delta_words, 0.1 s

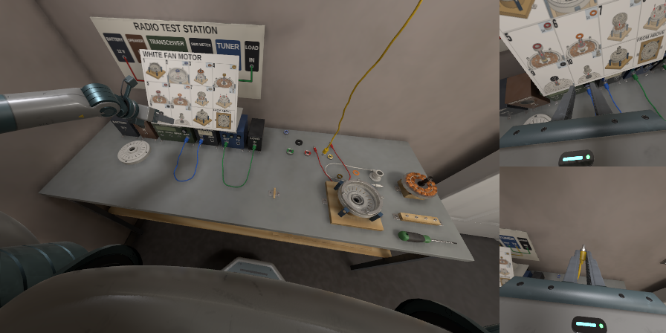R 340 16 481, 14 50 86, 99 0 -16, 15. L -359 463 585, 21 75 63, 95 0 -33, 37. Base. Camera 662, 0 81 59, 100 0 0

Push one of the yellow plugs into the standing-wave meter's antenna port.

R right 1 tipaway 0 close 15 L right 0 tipaway 0 B500555499
